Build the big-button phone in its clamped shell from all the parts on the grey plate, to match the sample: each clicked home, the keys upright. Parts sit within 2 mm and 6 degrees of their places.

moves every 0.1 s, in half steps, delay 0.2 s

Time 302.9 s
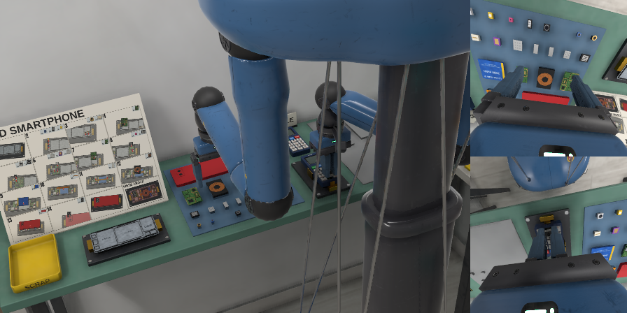C534 R540731568499600500406499467013e607685525 L467724563500600500406500467094e498685492

R501510499
R500508500
R500510500
R500510500
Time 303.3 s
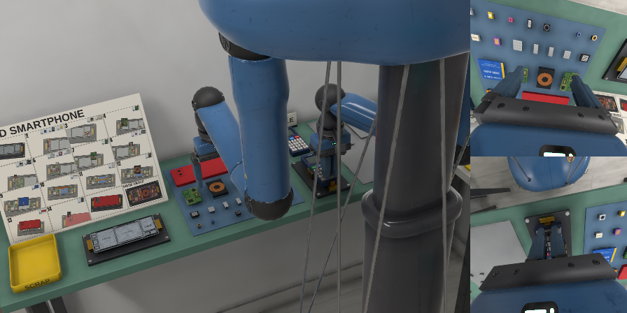C534 R540733568500600500406500466013e607685525 L467724563500600500406500467094e498685492

hold
hold
R500508500499502499500
hold
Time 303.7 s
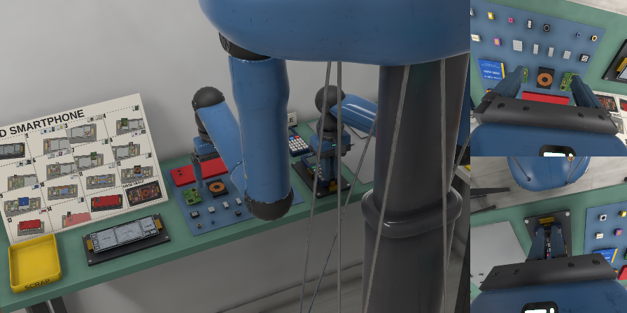C534 R540733568499600501406500467013e607685525 L467724563500600500406500467094e498685492

hold
R500504500
R500502500500500500515
R500500500500500500506
hold
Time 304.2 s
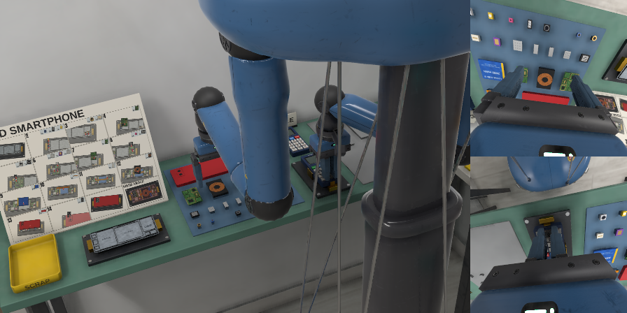C534 R540733568500600500406500467013e607685526 L467724563500600500406500467094e498685492

hold
hold
hold
hold
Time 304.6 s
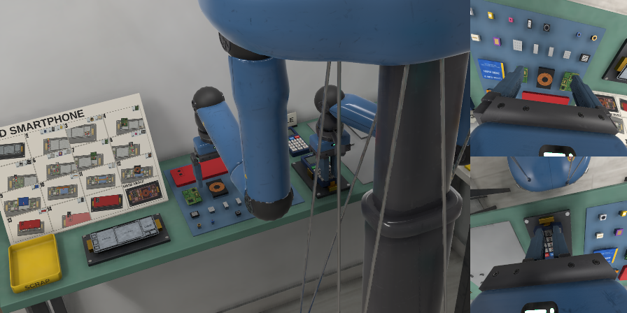C534 R540733568500600500406500467019e607685525 L467724563500600500406500467094e498685492

R500496500
R503492500
R513494504
R523498508
R519508507
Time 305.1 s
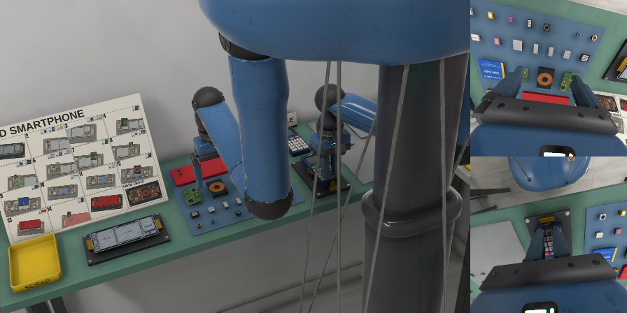C534 R541732568500600500406500467019e607685525 L467724563500600500406500467094e498685492

R506516503
hold
R500508500
hold
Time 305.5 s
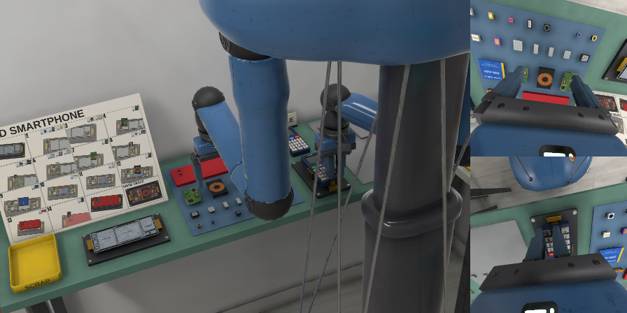C534 R544733569500600500406500467020e609684524 L467724563500600500406500467094e498685492

hold
R500468500
R497430503499500499540
R488424519500500500540
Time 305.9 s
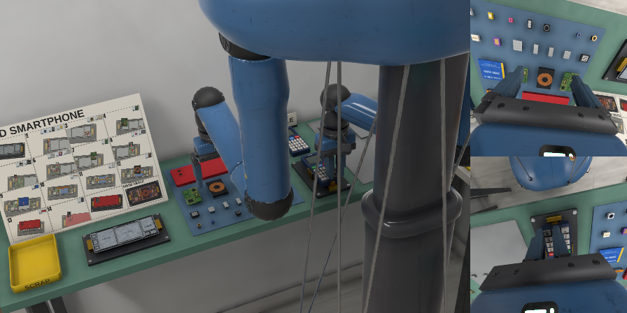C534 R544733569500600500406500467019e609684524 L467725563500600500406500467094e498685492

R477444533500500500540
R466470550500500500540
R462490560500498500540
R471498545500498500540
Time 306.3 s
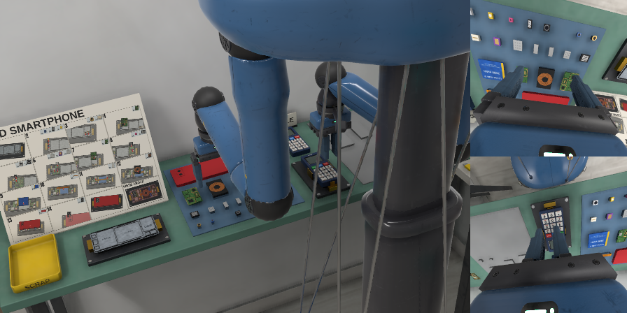C534 R540719575499600500406500467028e603685528 L467724563500600500406500467094e498685492

R486500520500500500540
R497500506500500500534
R500498500
hold
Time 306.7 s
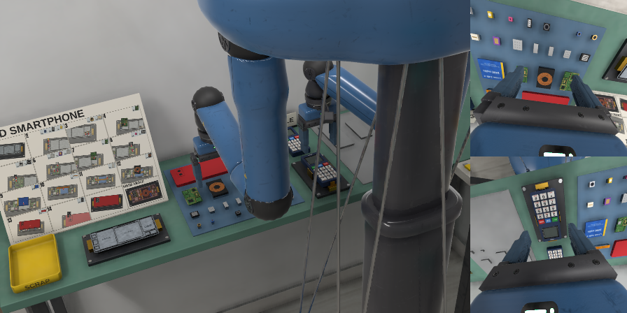C534 R535718583500600500406500467082e594685535 L467725563500600500406500467094e498685492

hold
hold
hold
hold
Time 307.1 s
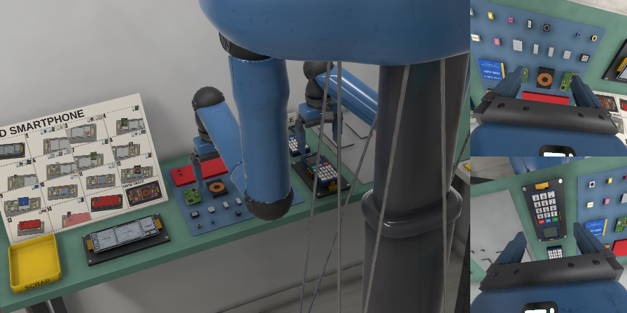C534 R535718582500600500406500466094e594685535 L467724563500600500406500467094e498685492

hold
hold
R500500500
hold
hold
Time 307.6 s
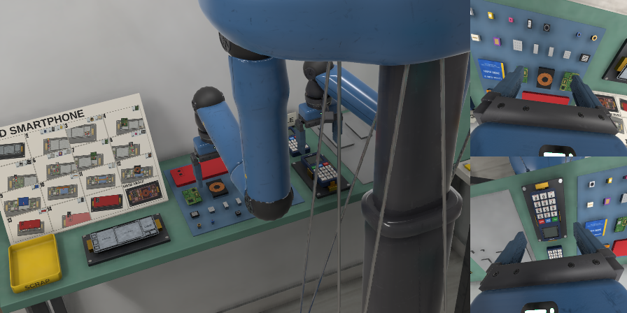C534 R535718582500600500406500466094e594685535 L467724563500600500406500467094e498685492

hold
hold
hold
hold
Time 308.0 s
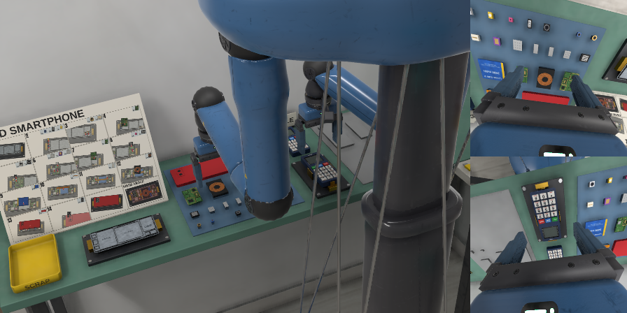C534 R535718582500600500406500466094e594685535 L467724563500600500406500467094e498685492

hold
hold
hold
hold
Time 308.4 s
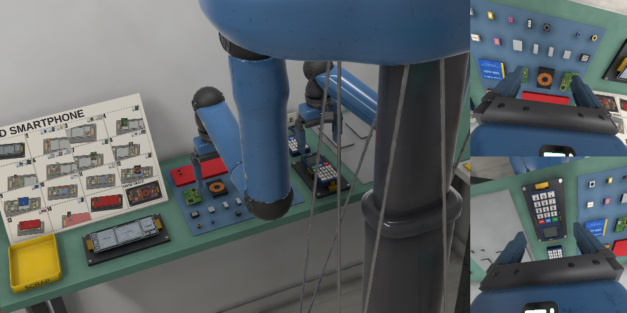C534 R535718582500600500406500466094e594685535 L467724563500600500406500467094e498685492

done
